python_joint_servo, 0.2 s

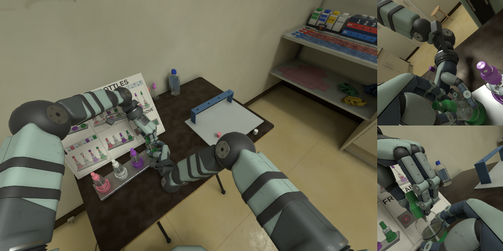R joints 89 -18 33 79 3 68 50, 548 164 54, 47 84 -25, 87 -49 0, 25, tips 14 18 105, 20 55 106, 6 56 105, -8 37 47. L joints 107 17 23 57 -11 -73 -114, 551 164 103, 0 0 -100, 52 86 0, 13, tips 14 -24 104, 20 -52 105, 5 -48 105, -8 -36 47. Torso joints 664. Base. Head 0 48. Camera 134 1 659, 67 0 -75, 0 -100 0
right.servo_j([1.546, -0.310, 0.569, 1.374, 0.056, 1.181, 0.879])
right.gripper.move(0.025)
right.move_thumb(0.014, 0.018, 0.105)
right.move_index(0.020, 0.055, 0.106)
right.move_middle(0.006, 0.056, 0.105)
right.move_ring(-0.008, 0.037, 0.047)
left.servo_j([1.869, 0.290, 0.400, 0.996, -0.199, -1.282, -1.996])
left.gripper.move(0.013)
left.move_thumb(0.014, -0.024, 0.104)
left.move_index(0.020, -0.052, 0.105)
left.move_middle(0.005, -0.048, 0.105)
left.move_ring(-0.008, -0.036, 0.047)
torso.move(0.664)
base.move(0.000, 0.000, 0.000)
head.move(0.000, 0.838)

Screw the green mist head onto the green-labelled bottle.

right.servo_j([1.545, -0.309, 0.567, 1.372, 0.055, 1.178, 0.880])
right.gripper.move(0.010)
right.move_thumb(0.017, 0.046, 0.096)
right.move_index(0.019, 0.045, 0.102)
right.move_middle(0.005, 0.045, 0.101)
left.servo_j([1.850, 0.264, 0.386, 0.945, -0.219, -1.341, -2.027])
left.gripper.move(0.001)
left.move_thumb(0.015, -0.047, 0.096)
left.move_index(0.018, -0.039, 0.101)
left.move_middle(0.005, -0.038, 0.100)
